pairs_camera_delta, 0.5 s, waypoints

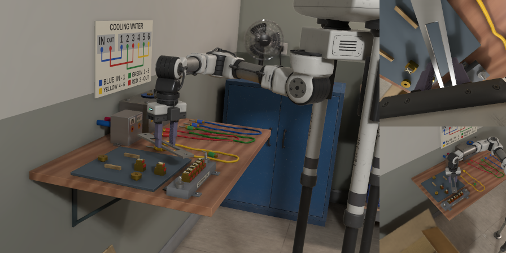R -73 47 1356, -6 96 26, 80 -11 59, 39. Base. Camera 470, 6 -97 -25

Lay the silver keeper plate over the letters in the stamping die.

position x=+54 y=+21 z=-69 rotation rx=-2.4 ry=+34.9 rz=+9.1 grip=-10 | base forward=+0 left=+0 turn_left=+0.0
